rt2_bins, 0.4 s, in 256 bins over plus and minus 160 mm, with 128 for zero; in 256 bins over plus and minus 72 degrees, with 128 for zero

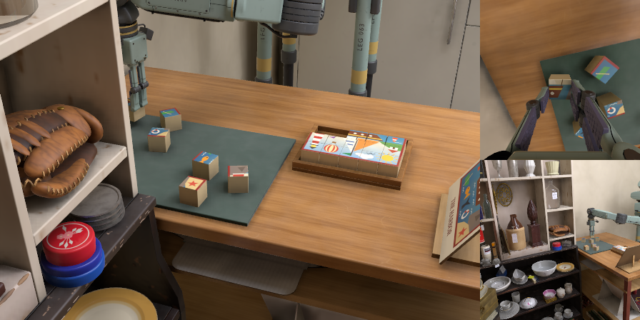R 669 -268 75, 0 0 -100, 22 98 0, 37. Base. Camera 1742 383 657, -80 -30 -52, -34 94 -1

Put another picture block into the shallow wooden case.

0 125 157 154 128 128 157 186 128 128 128
